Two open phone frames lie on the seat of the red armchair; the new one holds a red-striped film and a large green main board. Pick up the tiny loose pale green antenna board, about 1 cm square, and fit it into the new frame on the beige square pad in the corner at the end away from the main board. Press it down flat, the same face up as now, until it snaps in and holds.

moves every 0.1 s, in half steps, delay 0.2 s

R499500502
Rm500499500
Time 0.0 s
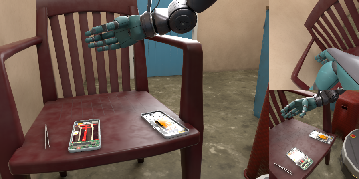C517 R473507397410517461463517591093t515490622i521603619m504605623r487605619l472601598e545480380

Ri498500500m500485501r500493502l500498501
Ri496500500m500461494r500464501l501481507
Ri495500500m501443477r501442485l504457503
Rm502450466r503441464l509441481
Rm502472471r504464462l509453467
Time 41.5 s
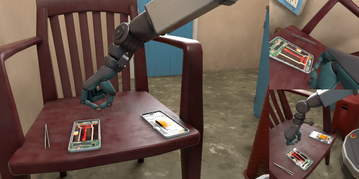C517 R470564402508600495400507497000t517538604i519557603m506533575r492529569l483531561e513502398

R498504504500498500500
hold
hold
R501506494
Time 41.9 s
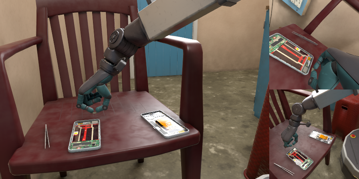C517 R469566403507600495401507492000t517538604i519557603m506533575r492529569l483531561e512504400

R500512485
R501516483498502499500
R502516486
R501514492
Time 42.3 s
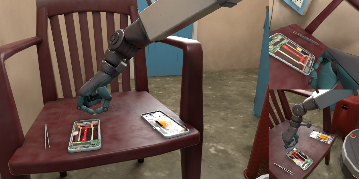C517 R469569401508600495401507492000t517538604i519557603m506533575r492529569l483531561e512505397

R500510496
hold
R500502500
hold
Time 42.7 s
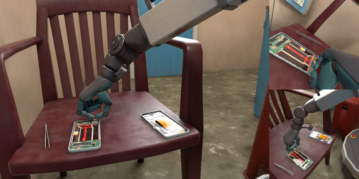C517 R469571399508600495401507493000t517538604i519557603m506533575r492529569l483531561e512507396

hold
hold
Rt500502499i500498500r500500499
Rt499500500i500501500r500500501l500500501
Rt500499500r499500500l500500499
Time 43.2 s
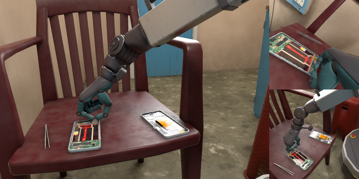C517 R469571399508600495401507493000t517538604i519557604m506533575r492529569l483531561e512507396

Rr500500499l500500499
Rt501497500i500503501m500500503r500500501l500500502
Rt500494500i499506501m500500505r500501503l500500505
Rt500495501m500501506r500502506l500500504
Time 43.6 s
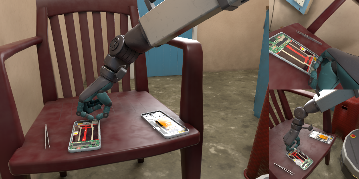C517 R469571399508600495401507493000t517536604i519559603m506533576r492529570l483531561e512507396

Rt500497500i499503501m500501505
Rm500501503r500501503l500501502
Rm500501503r500501503l500501506
Rm500501503
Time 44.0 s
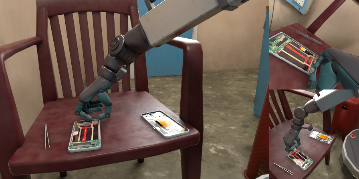C517 R469571399508600495401507493003t517532604i518564605m507534583r492531576l482531566e512507396

R499498502m500501503
R499496502498498499500m500501502
R499492502497496497500m500502502
R504492502495492491500
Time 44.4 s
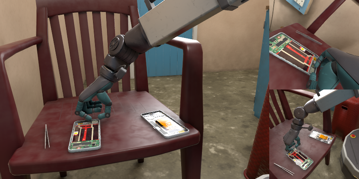C517 R469570399508600494401507492003t517532604i518564605m507535586r492532578l482532570e512507397

R513496501490490487500
R515500500490490489500
R513502501492492492500
R508502501
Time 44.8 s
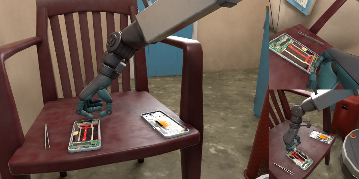C517 R471569399516598490402514485004t517532604i518564605m507537587r492532578l482532570e510506400

R504500502499498497500
hold
R500500500
hold
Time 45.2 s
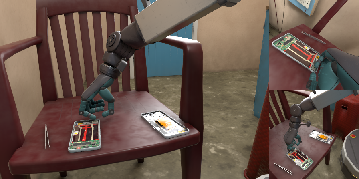C517 R472570399518598489403516483004t517532604i518564605m507537587r492532578l482532570e509506401

R500502500
R497504501
R497506501
R497506501
